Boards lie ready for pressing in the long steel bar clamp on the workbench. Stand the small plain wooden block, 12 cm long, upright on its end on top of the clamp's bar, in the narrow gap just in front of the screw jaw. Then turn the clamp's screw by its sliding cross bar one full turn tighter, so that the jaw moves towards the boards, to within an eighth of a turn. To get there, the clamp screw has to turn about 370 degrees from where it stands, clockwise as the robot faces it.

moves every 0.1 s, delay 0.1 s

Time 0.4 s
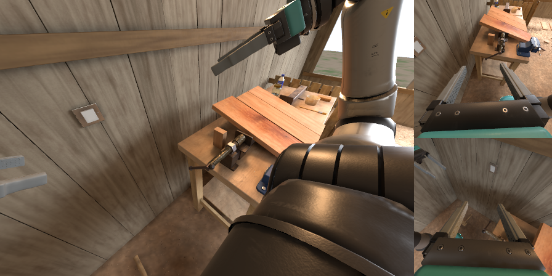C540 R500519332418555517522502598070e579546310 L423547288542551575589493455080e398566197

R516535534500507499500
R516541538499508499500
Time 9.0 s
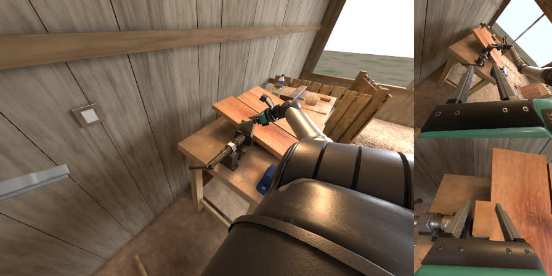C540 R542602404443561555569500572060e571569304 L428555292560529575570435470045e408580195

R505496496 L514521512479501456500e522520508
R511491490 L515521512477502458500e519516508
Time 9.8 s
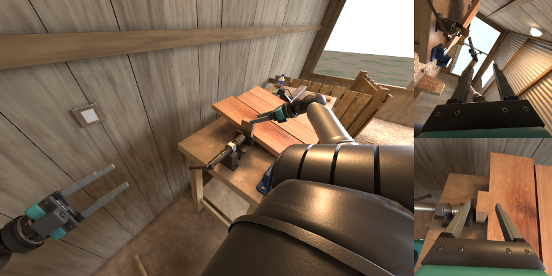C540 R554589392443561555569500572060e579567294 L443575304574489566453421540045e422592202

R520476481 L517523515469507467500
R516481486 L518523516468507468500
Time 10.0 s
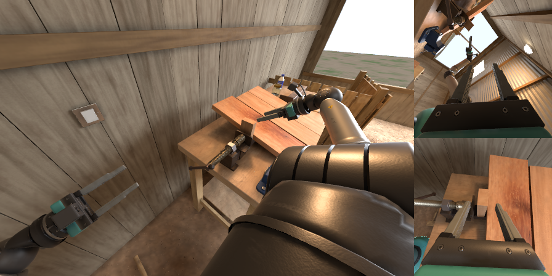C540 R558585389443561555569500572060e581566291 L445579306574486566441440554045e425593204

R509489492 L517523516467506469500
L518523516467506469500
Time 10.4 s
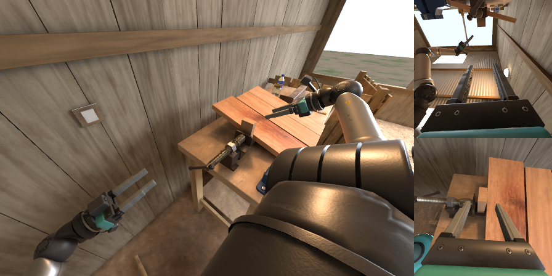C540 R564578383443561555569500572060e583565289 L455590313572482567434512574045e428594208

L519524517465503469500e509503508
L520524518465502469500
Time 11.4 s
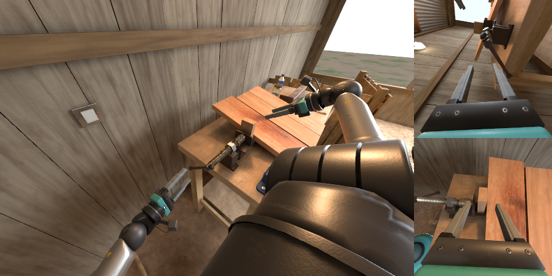C540 R564578383443562555569500572060e583565289 L477616333552503585524595482045e433595219

L514517512479489480500e510501511
L510512508486492486500
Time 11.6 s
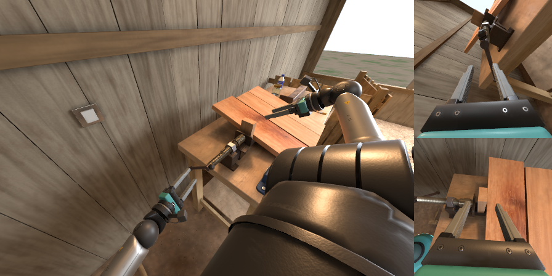C540 R564578383443562555569500572060e583565289 L481622336545511588544583467045e434594222

L505506504493496493500
hold
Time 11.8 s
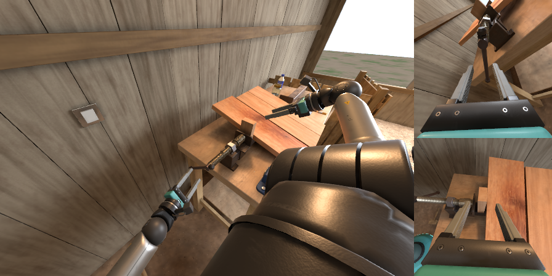C540 R564578383443562555569500572060e583565289 L483624338542516590553576462045e436595224

hold
L500500500500500500500
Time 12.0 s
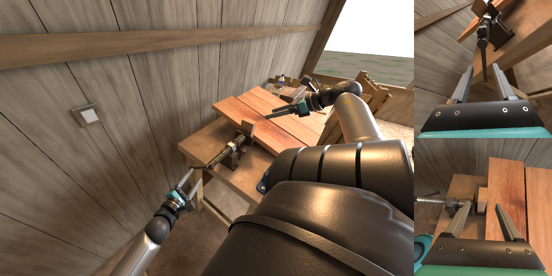C540 R564578383443562555569500572060e583565289 L484624339540518590557572461045e437595224

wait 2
L502501506498502502500
L506503513496505504500
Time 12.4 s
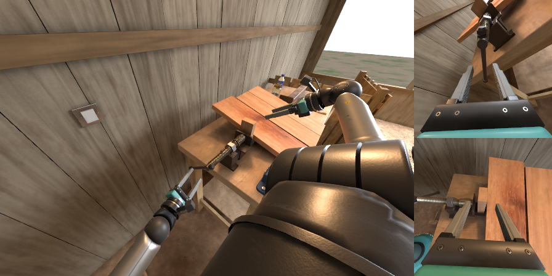C540 R564578383443562555569500572060e583565289 L484625339540518590557572460045e437595224

L509506521495507506500
L511508524494508507500
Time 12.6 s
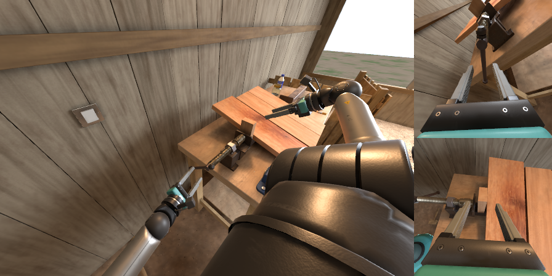C540 R564578383443562555569500572060e583565289 L485625341543521588553573457045e435592229

L511508525496505505500
L511507523e518484530
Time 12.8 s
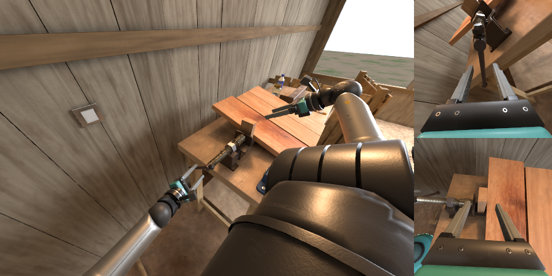C540 R564578383443562555569500572060e583565289 L488627346547527584547573451045e434586238

L511506518e520489523
L507504515e517492517
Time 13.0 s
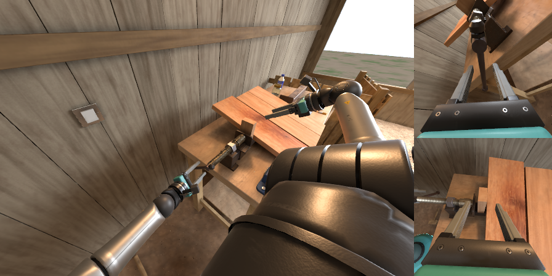C540 R564578383443562555569500572060e583565289 L490628351548529583545573449045e438583244

L503503508
hold
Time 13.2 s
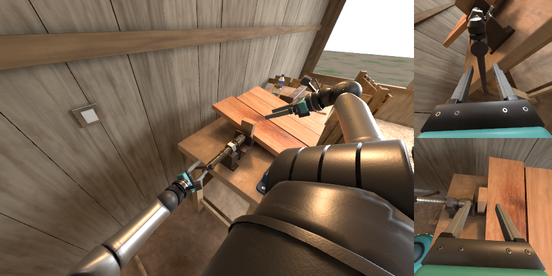C540 R564578383443562555569500572060e583565289 L492629355547528583545574449045e442581248

hold
hold
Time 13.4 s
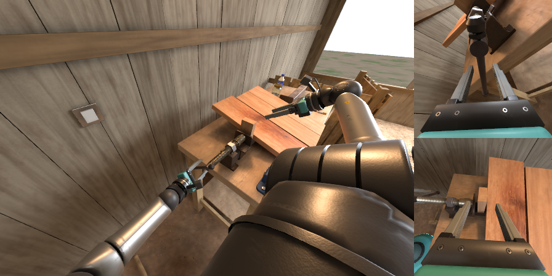C540 R564578383443562555569500572060e583564289 L492629355547529583545574449045e443581249

L500500500500500500467
hold
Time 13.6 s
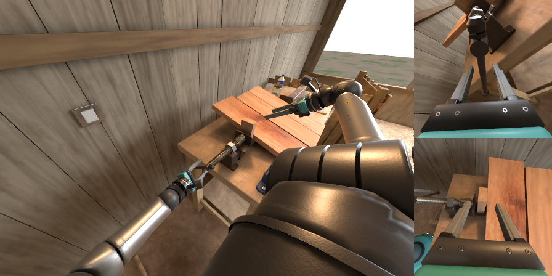C540 R564578383443562555569500572060e583564289 L492629355547529583545574449045e443581249

hold
hold
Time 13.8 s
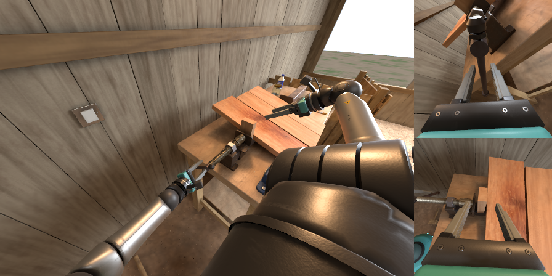C540 R564578383443562555569500572060e583564289 L492629355547529583545574449031e443581249

hold
hold
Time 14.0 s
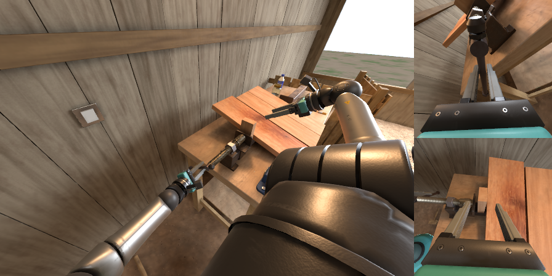C540 R564578383443562555569500572060e583564289 L492629355547529583545574449014e443581249

L500500500500500501496
L499497501503502505500
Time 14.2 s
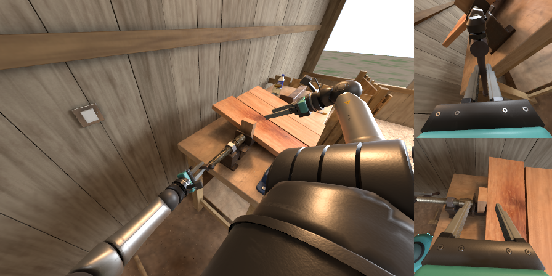C540 R564578383443562555569500572060e583564289 L492629355547529583545573449014e443581249

L497494503508504511500
L495489505513506519500
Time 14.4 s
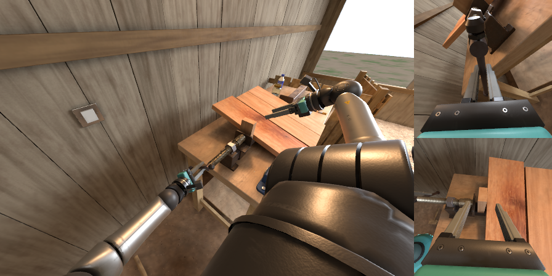C540 R564578383443562555569500572060e583564289 L492629355548529583540577450015e443580249

L494485506517508525500
L495481505520509529500
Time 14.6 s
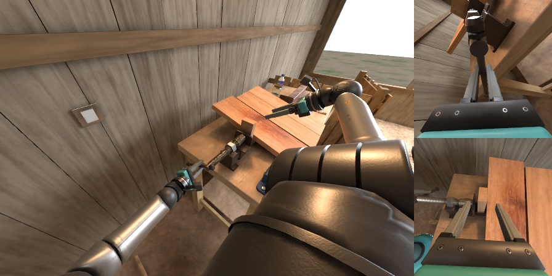C540 R564578383443562555569500572060e583564289 L490626357547527584525587458015e442580249

L497478503522510531500
L500477501523511531500
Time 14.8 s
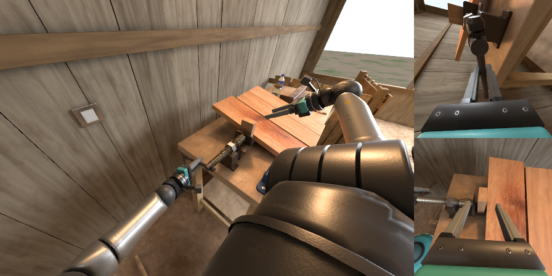C540 R564578383443562555569500572060e583564289 L489622358548525584502596471015e441580249

L501477499523511531500
L504477497523511531500
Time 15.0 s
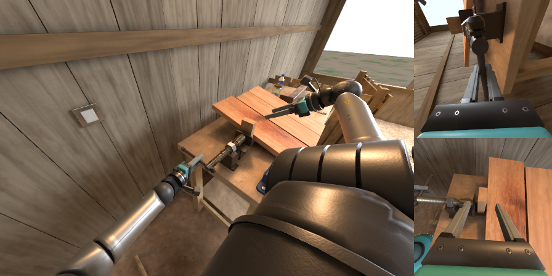C540 R564578383443562555569500572060e583564289 L489618358549522584478597488015e439579248

L506478495523511531500
L509480493523512530500
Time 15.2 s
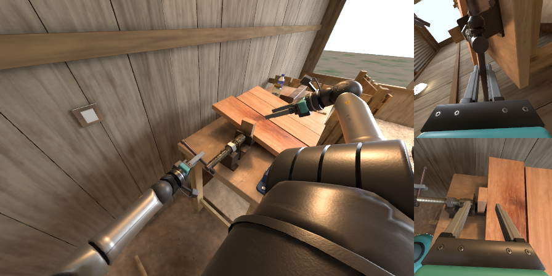C540 R564578383443562555569500572060e583564289 L490613357551519584456589506015e437579247

L511482491523512530500
L514484489524512530500
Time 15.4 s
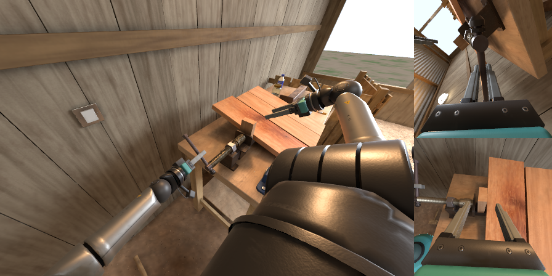C540 R564578383443562555569500572060e583564289 L492609356554517582439575525015e435579247

L515487488524512530500
L516490486525512531500
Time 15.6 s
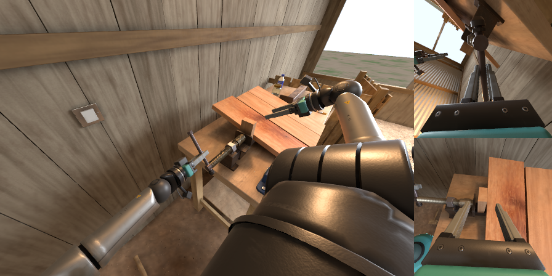C540 R564578383443562555569500572060e583564289 L495606353558515580427554543014e433579246

L517493485525512531500
L518496485525513531500
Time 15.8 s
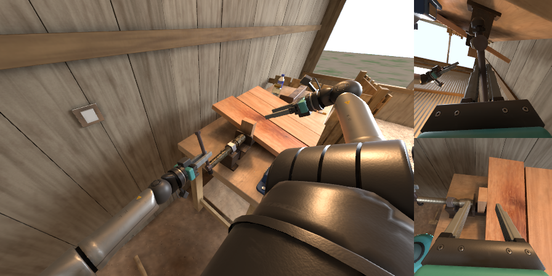C540 R564578383443562555569500572060e583564289 L498604350562514578422526557014e432579245

L518499485525513531500
L518503485525513530500
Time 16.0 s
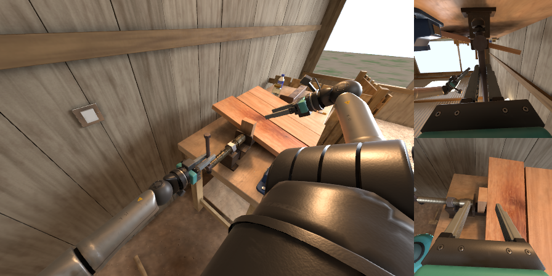C540 R564578383443562555569500572060e583564289 L501603347565515574425496567014e431579245

L518506485525513530500
L517510485525513530500
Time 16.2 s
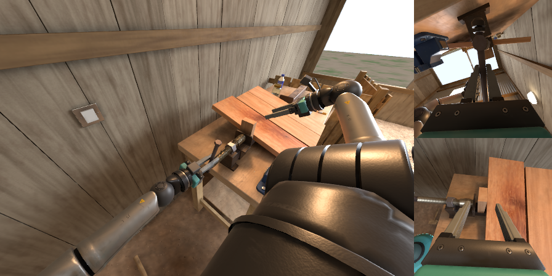C540 R564578383443562555569500572060e583564289 L505604344569516571436467569014e431578244

L516513486525513530500
L514516487524513529500
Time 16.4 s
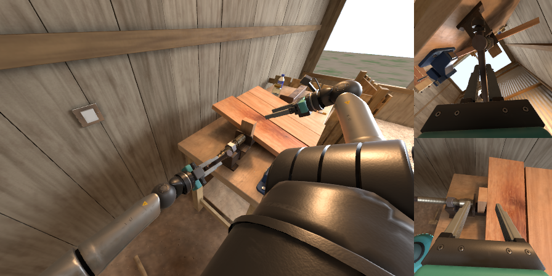C540 R564578383443562555569500572060e583564289 L508606341571519568453441566014e431579244

L513518489524512529500
L510521491523512529500
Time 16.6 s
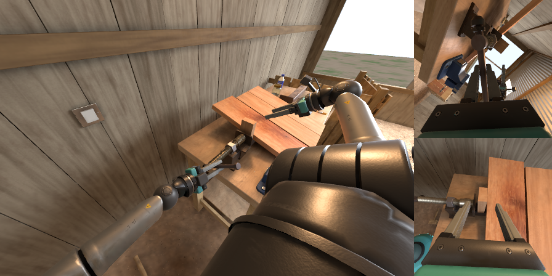C540 R564578383443562555569500572060e583564289 L510608339572521565469425559014e431579244

L508523493523512528500
L504524496523512528500
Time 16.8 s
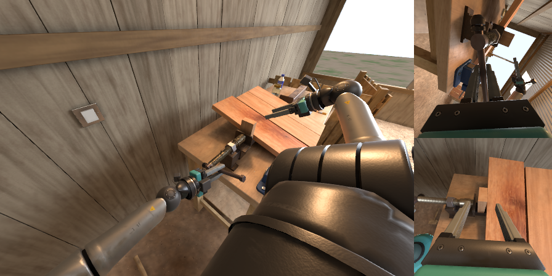C540 R564578383443562555569500572060e583564289 L512613337573527563498409542014e432579245

L502525499522511528500
L498524502522511528500
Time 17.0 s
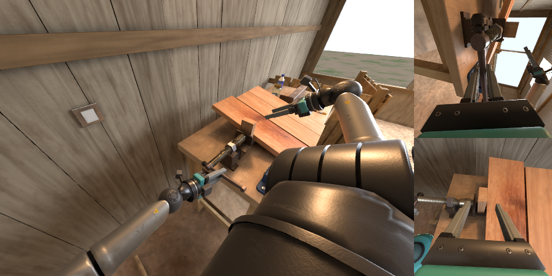C540 R564578383443562555569500572060e583564289 L513618336573531561520405524015e434581245

L496523504522511528500
L493522506523511528500
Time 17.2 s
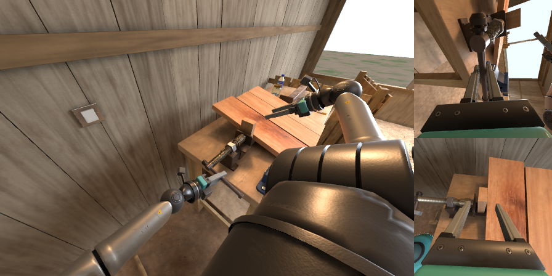C540 R564578383443562555569500572060e583564289 L512623337571536561541409505015e436581245

L491519508523511528500
L488517511523511528500
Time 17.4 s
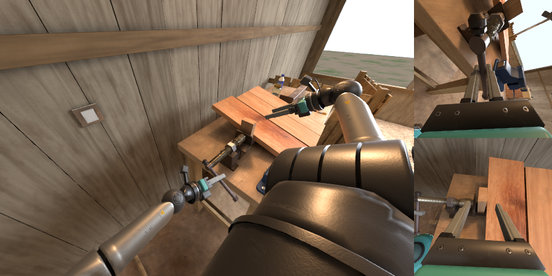C540 R564578383443562555569500572060e583564289 L511628338568539561559420486015e438582246

L486515513523511529500
L485512514524511530500
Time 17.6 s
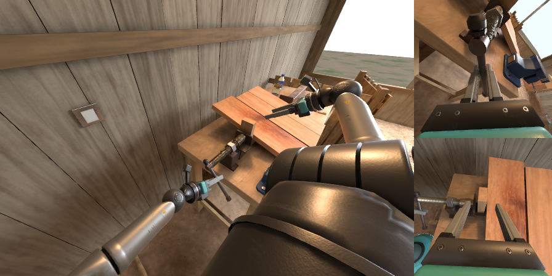C540 R564578383443562555569500572060e583564289 L509631340565543563572439467014e440582246

L484509515524512530500
L483505515524513530500
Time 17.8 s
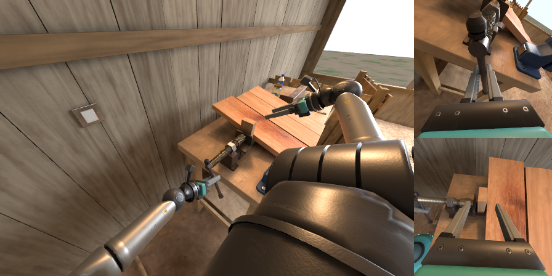C540 R564578383443562555569500572060e583564289 L505634343560545565580464452014e441582247

L483502515525513531500
L483499516525513532500
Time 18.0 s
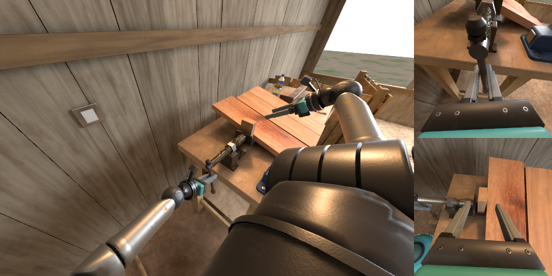C540 R564578383443562555569500572060e583564289 L503635345558547567580484442014e443581248

L484496515524513532500e498490509
L485493514524514533500e496489509
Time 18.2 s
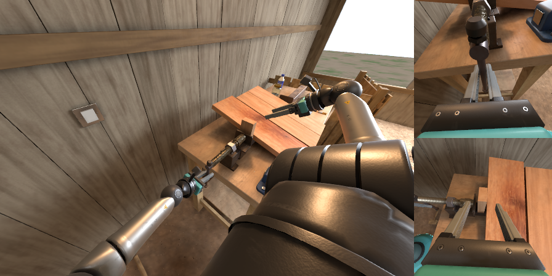C540 R564578383443562555569500572060e583564289 L498635350552547571572521433014e443581249

L485490513524514533500e496493505
L488488512522512531500e497497502
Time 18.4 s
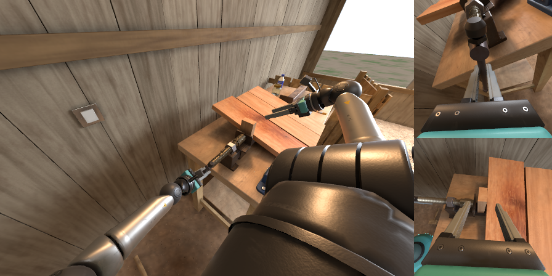C540 R564578383443562555569500572060e583565289 L495633352549546574556549433015e442578251

L490488509518510527500e498500500
L493490507514508520500e499501499
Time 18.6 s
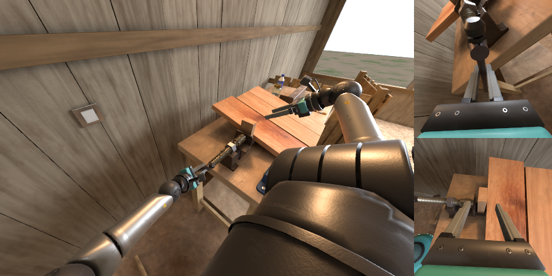C540 R564578383443562555569500572060e583565289 L493631355545545577537569438015e442578251

L495493504510506514500e499502499
L498496502505503508500e500502499
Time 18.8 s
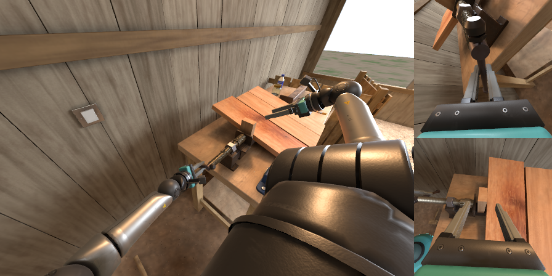C540 R564578383443562555569500572060e583565289 L491629356544543579524579443015e441578251

Le500501499
hold
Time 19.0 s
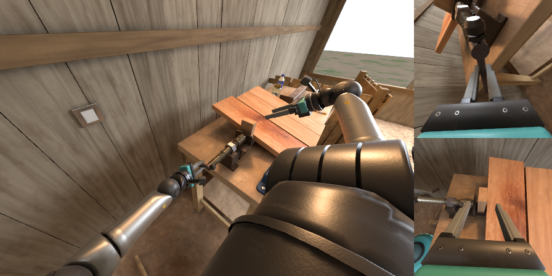C540 R564578383443562555569500572060e583565289 L491628356543543579520581445015e441578251

hold
L500500500500500500536
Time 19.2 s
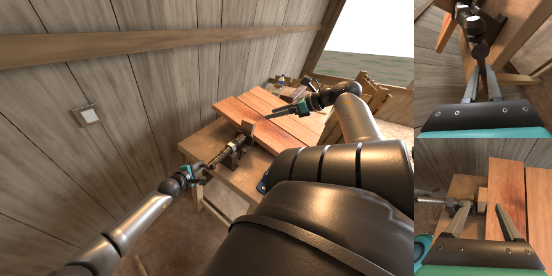C540 R564578383443562555569500572060e583565289 L491628357543543579520581445015e441578251

hold
hold
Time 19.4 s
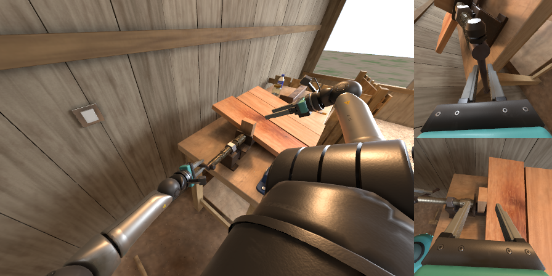C540 R564578383443562555569500572060e583565289 L491628357543543579520581445025e441578251

hold
hold
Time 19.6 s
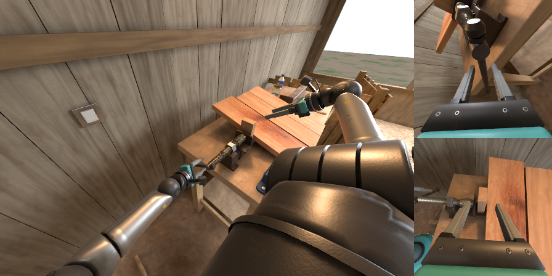C540 R564578383443562555569500572060e583565289 L491628357543543579520581445043e441578251

hold
L500500499
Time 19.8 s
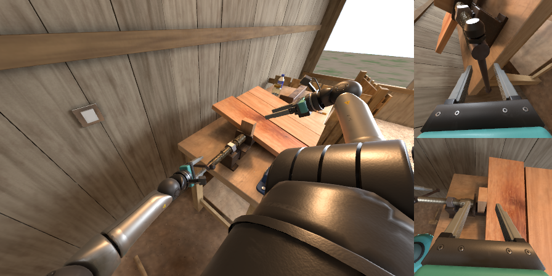C540 R564578383443562555569500572060e583565289 L491628357543543579520581445051e441578251

L497497493
L493493486
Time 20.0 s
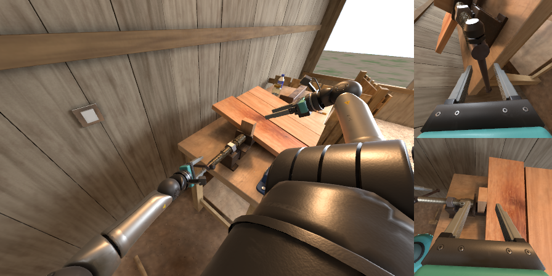C540 R564578383443562555569500572060e583565289 L491628356543543579520581445051e441578250

L488488479
L486485474
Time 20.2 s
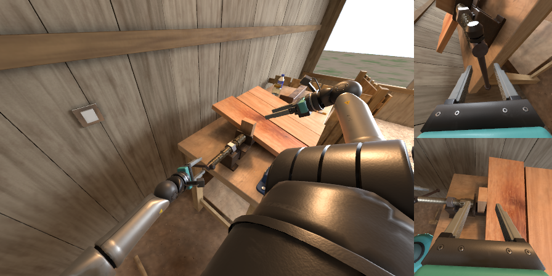C540 R564578383443562555569500572060e583565289 L489626353543544579520581445051e439581246

L484484472
L485485472
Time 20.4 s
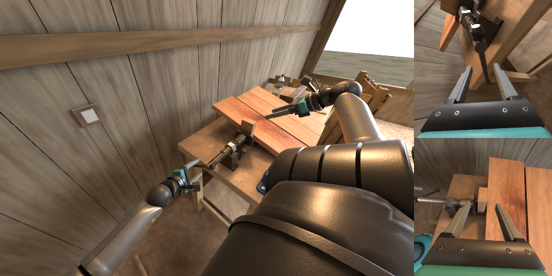C540 R564578383443562555569500572060e583565289 L486623347543544579520581445051e435585240

L487487475
L491489480
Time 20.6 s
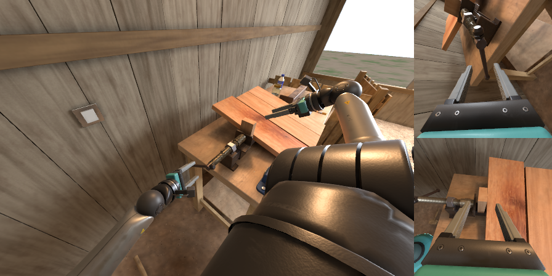C540 R564578383443562555569500572060e583565289 L482620341543544579520581445051e430587233

L495494489
hold
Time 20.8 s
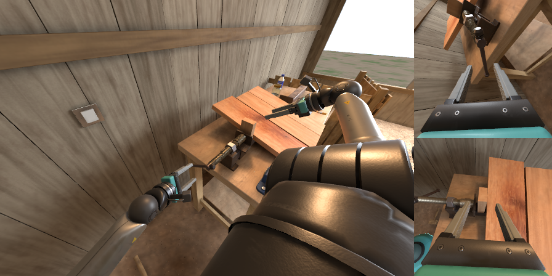C540 R564578383443561555569500572060e583565289 L480618337543544579520581445051e427588229

hold
hold
